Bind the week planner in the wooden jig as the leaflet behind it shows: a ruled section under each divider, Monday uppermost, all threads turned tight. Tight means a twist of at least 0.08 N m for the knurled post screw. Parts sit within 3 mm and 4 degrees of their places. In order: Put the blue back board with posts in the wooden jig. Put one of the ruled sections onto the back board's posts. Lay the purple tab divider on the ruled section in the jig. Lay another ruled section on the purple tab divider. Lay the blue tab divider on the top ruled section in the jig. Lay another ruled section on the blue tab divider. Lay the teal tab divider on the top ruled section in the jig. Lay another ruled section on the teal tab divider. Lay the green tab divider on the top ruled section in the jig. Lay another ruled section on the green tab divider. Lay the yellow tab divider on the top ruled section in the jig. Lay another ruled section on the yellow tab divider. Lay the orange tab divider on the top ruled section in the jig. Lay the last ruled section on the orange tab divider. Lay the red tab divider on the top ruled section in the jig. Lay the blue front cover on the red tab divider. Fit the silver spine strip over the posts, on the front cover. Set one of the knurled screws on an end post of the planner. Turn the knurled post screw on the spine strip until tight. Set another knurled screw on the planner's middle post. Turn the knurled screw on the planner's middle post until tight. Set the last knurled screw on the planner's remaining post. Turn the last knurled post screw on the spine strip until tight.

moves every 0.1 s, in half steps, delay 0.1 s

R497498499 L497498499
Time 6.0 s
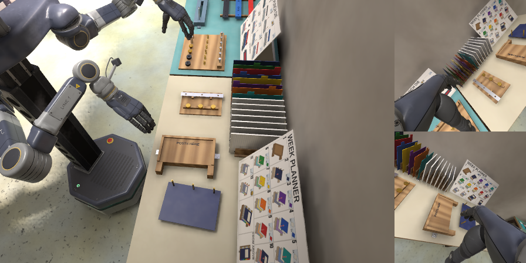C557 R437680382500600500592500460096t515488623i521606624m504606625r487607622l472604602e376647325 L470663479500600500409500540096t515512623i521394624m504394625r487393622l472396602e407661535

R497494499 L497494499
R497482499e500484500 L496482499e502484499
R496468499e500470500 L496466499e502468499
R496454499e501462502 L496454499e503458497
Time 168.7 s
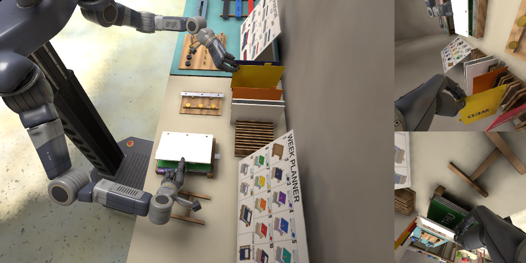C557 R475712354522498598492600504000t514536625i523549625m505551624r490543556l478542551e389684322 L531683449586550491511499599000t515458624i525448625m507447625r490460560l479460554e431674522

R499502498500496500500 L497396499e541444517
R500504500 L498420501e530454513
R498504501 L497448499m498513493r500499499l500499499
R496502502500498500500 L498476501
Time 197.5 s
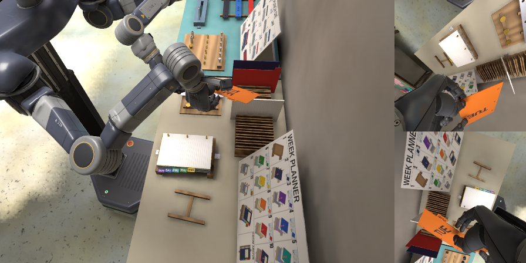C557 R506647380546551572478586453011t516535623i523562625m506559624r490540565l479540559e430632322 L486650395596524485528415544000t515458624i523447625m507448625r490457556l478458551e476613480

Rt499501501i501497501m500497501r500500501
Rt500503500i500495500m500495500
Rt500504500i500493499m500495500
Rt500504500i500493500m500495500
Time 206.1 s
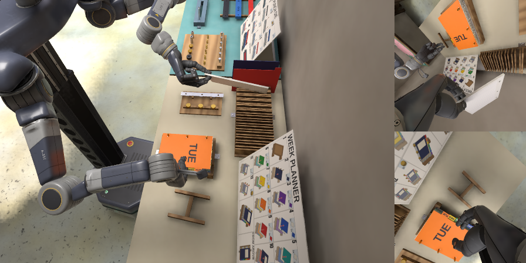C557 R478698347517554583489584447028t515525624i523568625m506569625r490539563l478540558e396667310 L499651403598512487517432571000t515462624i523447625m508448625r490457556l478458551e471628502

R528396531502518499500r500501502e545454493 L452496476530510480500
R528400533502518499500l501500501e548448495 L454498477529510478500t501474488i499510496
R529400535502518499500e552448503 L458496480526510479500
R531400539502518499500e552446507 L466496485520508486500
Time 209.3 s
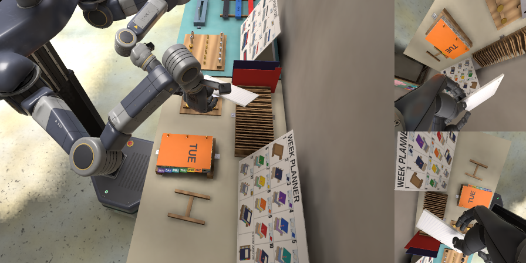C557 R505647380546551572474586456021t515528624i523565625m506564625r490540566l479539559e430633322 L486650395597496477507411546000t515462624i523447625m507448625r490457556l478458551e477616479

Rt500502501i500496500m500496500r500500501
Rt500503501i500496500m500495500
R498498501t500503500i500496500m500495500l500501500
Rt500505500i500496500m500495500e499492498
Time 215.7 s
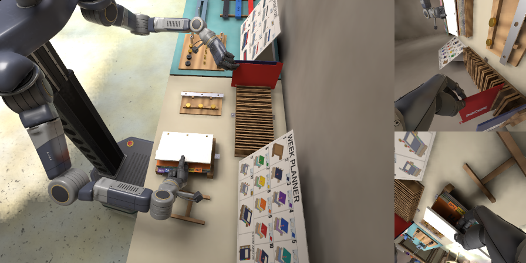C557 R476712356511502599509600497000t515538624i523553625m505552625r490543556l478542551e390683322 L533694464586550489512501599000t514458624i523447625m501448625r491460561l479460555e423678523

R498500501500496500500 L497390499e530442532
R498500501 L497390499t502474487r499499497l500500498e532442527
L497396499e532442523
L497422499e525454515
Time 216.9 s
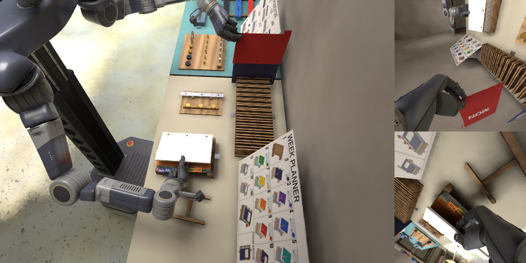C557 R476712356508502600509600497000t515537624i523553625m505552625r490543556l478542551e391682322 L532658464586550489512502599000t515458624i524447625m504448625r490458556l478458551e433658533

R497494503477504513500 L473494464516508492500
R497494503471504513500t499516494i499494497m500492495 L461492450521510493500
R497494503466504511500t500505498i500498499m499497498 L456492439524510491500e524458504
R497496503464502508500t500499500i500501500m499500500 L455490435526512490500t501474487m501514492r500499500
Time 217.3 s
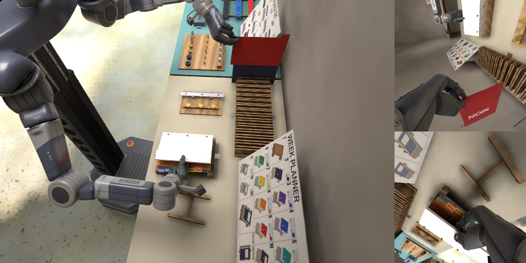C557 R476712356510519598500598481000t515538624i523553625m506552625r490543556l478542551e391680319 L527658457587548490517490598000t515458624i524447625m504448625r490458556l478458551e435655533

R498498501463500506500t500497500i500502500m499501500e513474481 L453490436526514490500
R497500495465500505500t500496500i500503500m500502500 L454492438526512490500
R496502486469500503500t500496500i500504500m500503500 L454492438526512490500
R496506478475500503500t500496500i500504500m500504499 L454492438526512490500
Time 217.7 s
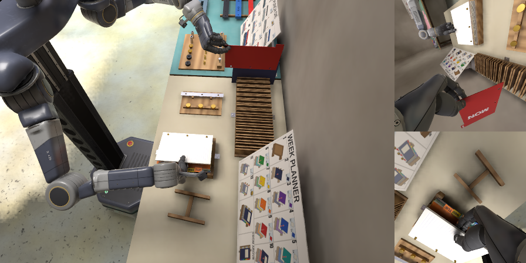C557 R476713356510545589495589456005t515535624i523555625m505555626r490543556l478542551e394676316 L518656443590543491524469592000t515458624i524447625m503448625r490457556l478458551e442645533

R495506469t500490500i500511500m500515499r500499502l500500503 L453492436526512490500e556446468
R495500465496500500500t500492500i500510501m500516499r500498506l501498505 L455490435526512490500
R497478464500504500500m501511499r500499504l500499503 L456490437526512490500
R502450471502506499500m501501500r500497504l501498503 L454492438526512490500
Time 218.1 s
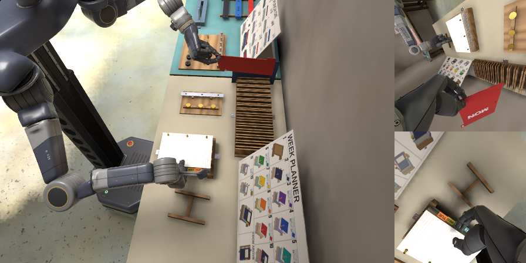C557 R475715350509555583494584445026t514526624i523566625m505568625r490542559l478541554e394673314 L509654429592538491529450582000t515458624i524447625m503448625r490457556l478458551e454634526

R511420491502510499500t501500500i500501500r500498504l501498503e516468482 L454492438526512490500
R520402511502514499500m500497501e529460482 L454490438527512492500t501474487i496513494m502514491
R526396523502516499500l500500502e538458487 L455490439527512492500
R526396528502518499500r500501501 L455490439526512490500
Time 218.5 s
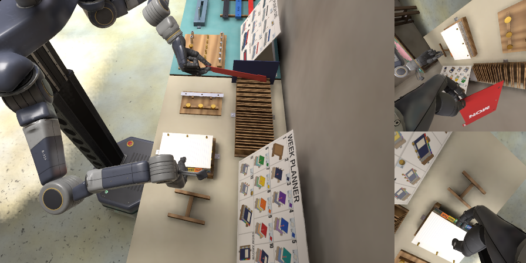C557 R478699347516554583490584447029t515525624i523568626m506570625r490539564l479538558e396667310 L499652415594534490531432567000t514458624i524447625m503448625r490457556l478458551e466622511

R528398531502518499500r500501501l500501501 L454492438526512490500t501474488m500513493e534448401
R528400533502518499500r500501501 L455492439524512491500e523450401
R530400537502518499500r500500501e552446503 L463492449521510493500m499511494
R529402539502518499500e547428498 L471494461517508494500m497509495
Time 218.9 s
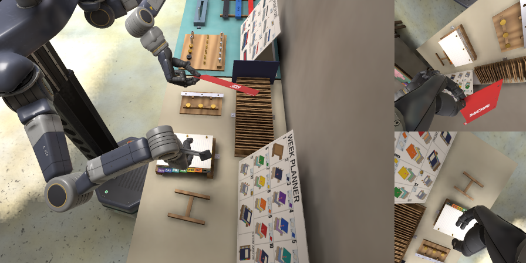C557 R485677353527553580483584449029t515525624i523569626m506569625r490540565l479539559e406658309 L490650401595529488531419549000t515459624i522447625m509448625r490457556l478458551e474610489

R531404543504518498500e547424502 L481496478509506496500
R534404546504516498500e551432514 L490498493504504498500
R537408551502516499500e556438527 L496498502m497512493
R538416553502516499500e555442534 L499498503500500500500
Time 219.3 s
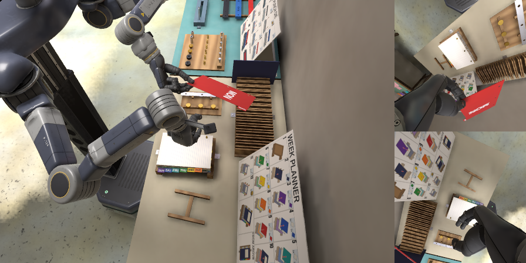C557 R493656361538552577477585453029t515525624i523569626m506569625r490540566l479539559e416642310 L486649395595527486531414540000t514458624i522447625m508447625r490457556l478458551e475607480

R531440548502512499500e543456531
R520464535
R510482517
hold
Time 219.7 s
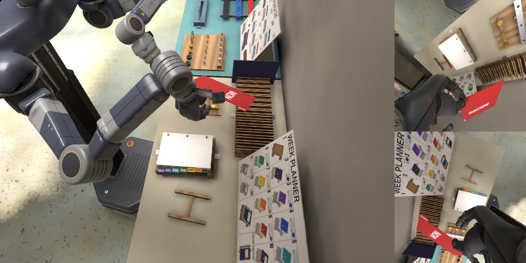C557 R500643371544552573473586456029t515525624i523569626m506569625r490540566l479539559e426632317 L486650395595528486531414540000t514458624i522447625m509448625r490457556l478458551e475606479

R498498501499502498500 L496498502i498512495
hold
R496500502500500500500
hold
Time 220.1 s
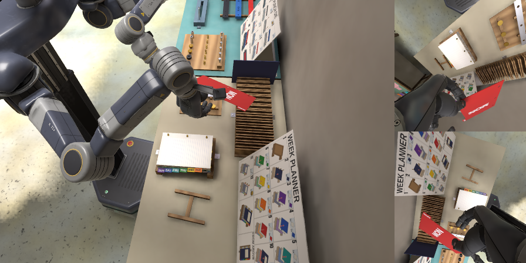C557 R501642371545552573473586456029t515525624i523569626m506569625r490540566l479539559e426632317 L486649395595528486531414540000t514458624i522447625m509448625r490457556l478458551e475606479

hold
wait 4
Lt502473487i499511495m496513493
hold
hold
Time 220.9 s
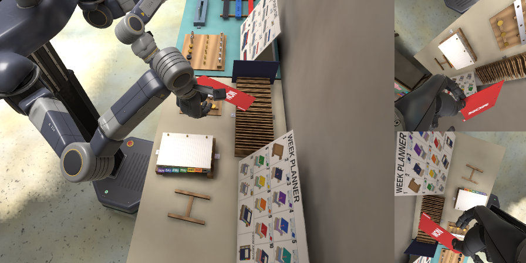C557 R500642371545552573473586456029t515525624i523569626m506569625r490540566l479539559e426632317 L486649395595528486531414540000t514458624i523447625m508448625r490457556l478458551e475606479

R503504507501500502500
R510512513504498505500t500504500i500495500m500496500
R517522523506496508500i500494500m500495500 L499500503
R522528529507496510500t500504500i500494500m500495500
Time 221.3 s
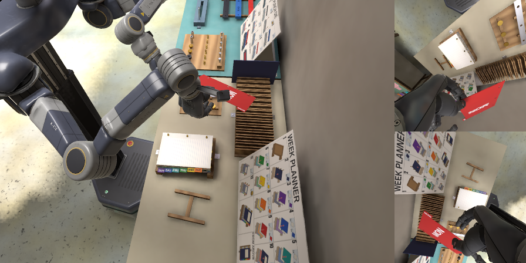C557 R502644373543551575471586458025t515527624i523566626m506567625r490540566l479539559e427632318 L486649395595528486531414540000t514458624i524447625m507448625r490457556l478458551e475606479

R521528532504498509500t500504500m500496500
R516522530502498504500t500504500i500494500m500495500
R508514523t500504500i500494500m500495500
R502508514t500504500i500493500m500495500
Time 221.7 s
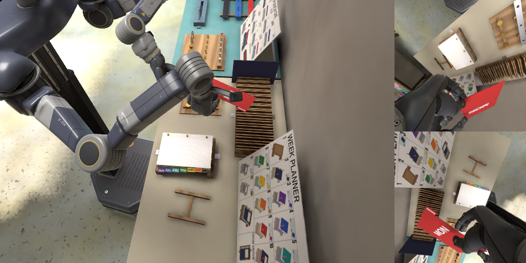C557 R507650380538551577468585459013t515532624i523559626m506561626r490540566l479539559e432634324 L486650395595528486531414540000t514458624i524447625m507448625r490457556l478458551e475607480

Rt500504500i500493500m500495500
R498500501t500504500i500494499m500494500
Rt499504500m500494500
Rt499504500 Lt503473487m498514492
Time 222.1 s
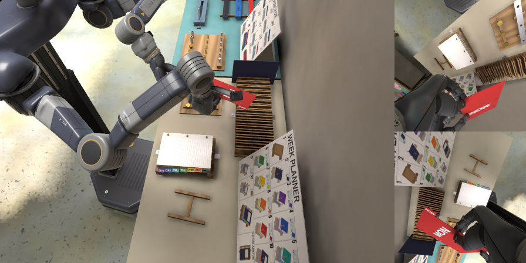C557 R507651381538551577468586459001t516536624i524551626m506554626r490540566l479539559e433635325 L486649395595528486531414540000t514458624i524447625m507448625r490457556l478458551e475606480

Rt500501500m500499500
Rt501507497i499495498m500497497r500500499l500500499
Rt502515494i498492497m499493495r500500497l500500497
Rt502520492i497490496m499491495l501500497 Lt502479491i498508496m504509495
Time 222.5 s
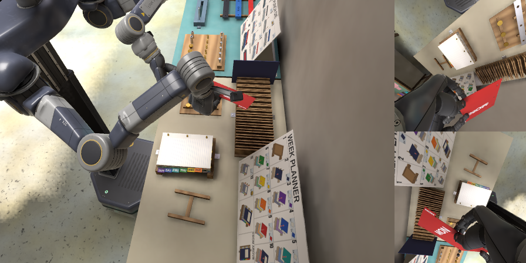C557 R507650381539551577468586459000t515538624i524550625m506551625r490540565l479539559e433635325 L486650395595528486531414540000t514458624i524447625m501449625r490457556l478458551e475606480

Rr500500497 L496498502t501493498i499503499m502503499
Rr500500497l501501498 Lt500501500i500499500m499499500
Ri498490496l500500498 L496498502t499502500i500498500m497499500
Rr500500497l500500498 Lt499503500i500497500m498497500
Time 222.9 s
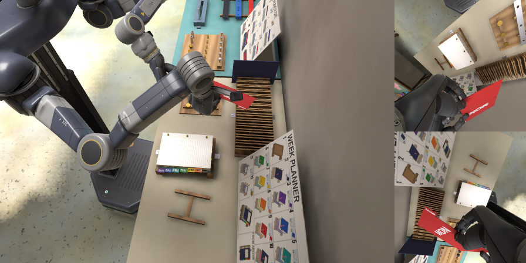C557 R507651381539551577468585459000t515539624i523550625m506551625r490540561l479540555e433635325 L486649395595528486531414540000t515461625i524446625m502447625r490457556l478458551e475606480

Rl500500498 Lt500503500i500496500m499496500
Rr500501497l500501498 Lt500506500i500494500m501493500r500502504l500502504
Lt501505500m502494500r500501504l500501503
Lt501504500m503496500r500502507l501502506
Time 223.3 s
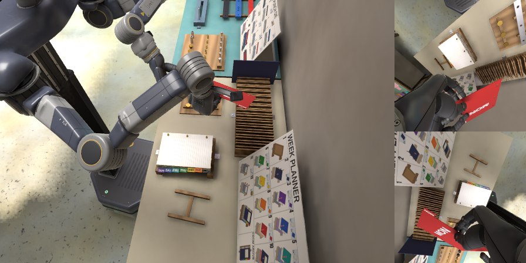C557 R507651381539551577468585459000t515539624i524549625m506550625r490540558l479540553e433635325 L486649395595527486531414540009t514465625i524440625m502441625r490458558l478459553e475606480

Rr499501499l500501498 Ll500500503
L496498502m502499500r500501505l500500503
L486496502m502500500r500500502l500500502
R497500493m500493496r500501499 L474492505m502500500r500500502
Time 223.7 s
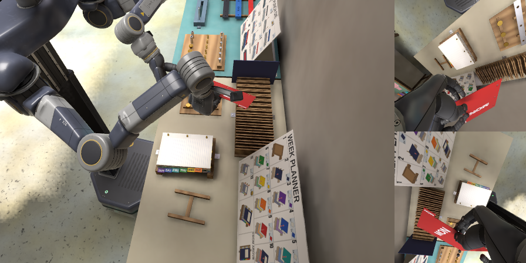C557 R507651381539551577468585459000t515539624i524549625m506550625r490541557l478541551e433635325 L485649395595527486531414540014t515468624i524439625m505438625r490460565l478460557e475606480

R491502471 L464488512498498501500
R483508448502498499500e476508471 L462486522495496504500l501500501
R473518427505492497500e461520458 L486488542490492511500
R463530414506488495500e447536452 L519496560483488516500l500501501
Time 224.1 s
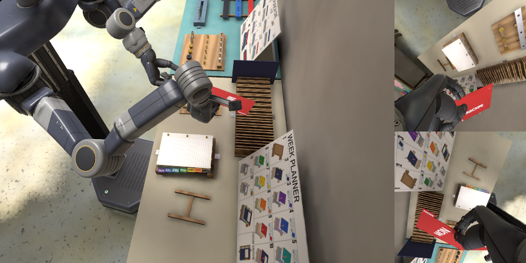C557 R505652373538550578469586460000t515539624i524549625m507551625r490542556l478541551e430636322 L479647399595529487532416543014t515468624i524439625m506439625r490460566l479460559e474605480

R454544415510486493500e436550452 L543504575476484520500
R450554424512484492500 L555508582474484521500t500498500i500502501m500502500
R445564433511480491500 L561512584474482521500t500495499i500501500m500502499
R441572443513478490500 L561516584473482519500t500498500i500502500m500501500
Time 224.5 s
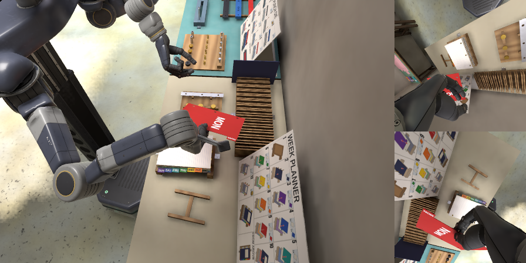C557 R495662355531542585478591464000t515539624i524549625m507551625r490542556l478541551e416646311 L489648415590542491538430560012t515467624i524439626m506440625r490460566l478461560e470615503

R442580454513478490500 L561520584473482517500
R442586465513478490500e437562498 L562524586474480516500e429572579
R446590479513480490500e443558506 L562528586474480516500e432566562
R453594493512482492500e452558515 L562532586474482516500e433570546
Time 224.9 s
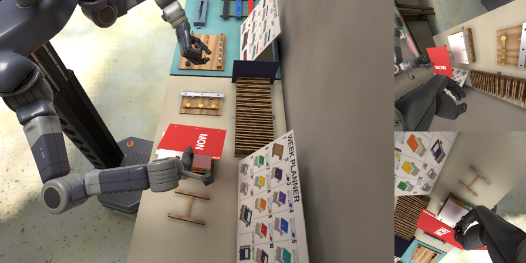C557 R482680346520530593491595471000t515539624i524549625m507551625r490542556l478541551e401661309 L502654434585552495536449578010t515466624i524441625m506440625r490460566l478461560e456633524

R463596510510484493500t503519492i496490495r500501500e466554522 L559536585474482514500e438570533
R472592521506488495500e476546524 L558538583475482512500e444566521
R485574525503492497500 L557542582476482509500e450562510
R493552523 L556546580476482509500e457560502
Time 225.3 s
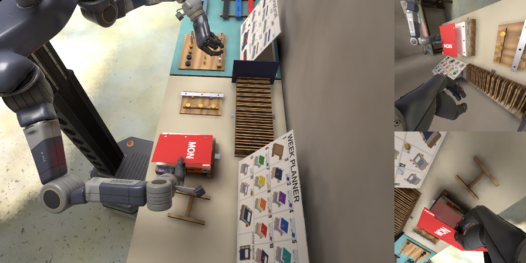C557 R475700348511523597499597477000t515539624i522550625m507551625r490543556l478541551e392673313 L515662452580560494529470591010t515466624i524441625m506440625r490460566l478461560e441648532

R498530514 L554552579475484507500e462560493
R498514505500500500500 L552556575475484503500e464562488
L547564569477486497500e465564481
L542574562479488492500e466568474
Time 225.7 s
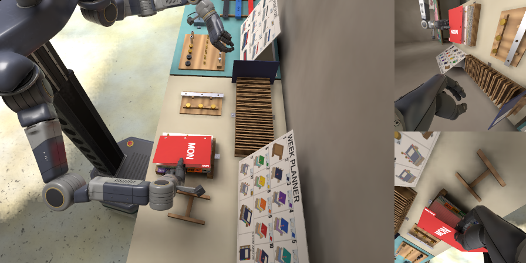C557 R475706351510523597499597477000t515539624i522550625m507551625r490543556l478541551e391676316 L528674469578562492518489598010t515466624i524441625m506440625r490460566l478461560e432661532

L531576548483490486500e463568467
L520572533487492482500e465564463
L508550518493496485500e475544470
L502526508498498492500
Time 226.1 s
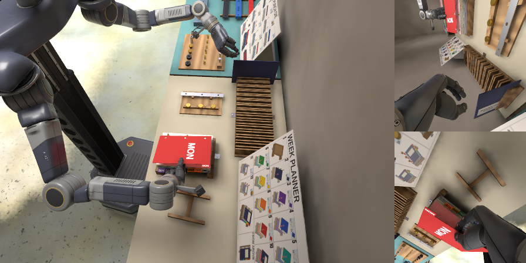C557 R475706351510523597499597477000t515539624i522550625m507551625r490543556l478541551e391676316 L534690478585552490512500599010t515466624i524441625m506440625r490460566l478461560e424676525

hold
R498500501
L497498499
hold
hold
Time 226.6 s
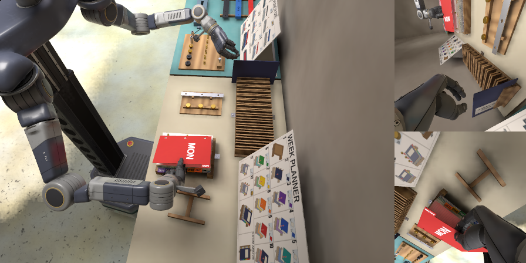C557 R475706351510523597499597477000t515539624i522550625m507551625r490543556l478541551e391676316 L534692479586551490511500599010t515466624i524441625m506440625r490460566l478461560e422679522

hold
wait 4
R499502512501500502500m499494497 L498512501499500498500
R501506522502502504500 L498528501497500499500
R501508526503502503500 L498540501
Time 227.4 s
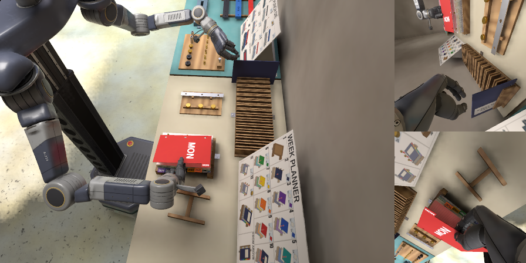C557 R475706352510523597498597478000t515539624i522550625m506551625r490543556l478541551e392676316 L534694478586550490511500599010t515466624i524441625m506440625r490460566l478461560e422679522

R502508523503502503500 L497544499
R500510513 L497540499
R498510505501500502500 L497532499t500496500i500504500m500504500
R497510499 L498518501t500495500m500505500
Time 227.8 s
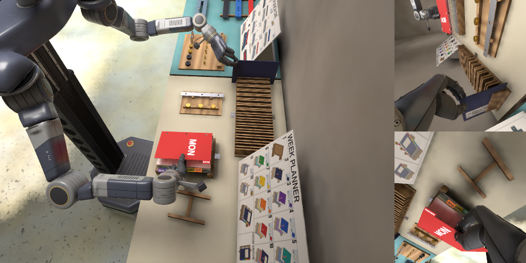C557 R475708356510521597496598479000t515539624i522550625m506551625r490543556l478541551e392678318 L534703478586550490511501599010t515465624i524441625m506440625r490460566l478461560e420683518

R497510499 L498506501t500495500i500505500m500505500
R497508499 Lt500495500i500505500m500505500
R497504499500504500500 L497498499t500498500i500505500m500505500
R497502499500506500500 L497494499t501490496i499504498m499504497r500500499l501500499
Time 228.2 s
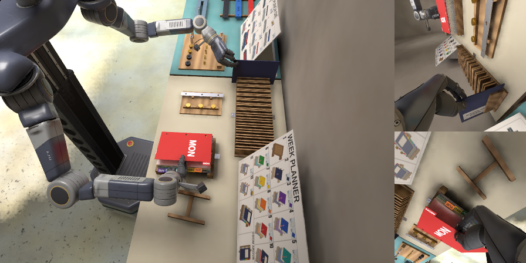C557 R475710356511521597496598479000t515539624i522550625m506551625r490543556l478541551e392679318 L534705478586550490511501599000t515461625i524446626m507446626r490460566l478461560e420684517

R496502500499506498500 L498488501t503479491i497508496m499508495r500500497l501500497e505492511
R496502500500506500500 L498464501t504470486i497511494m499511493e508484518
L498438501t503473487i497512494m499512493r500500497l501500497e511476524
L497412499i497513494m499513493r500500497l501499497e518466529
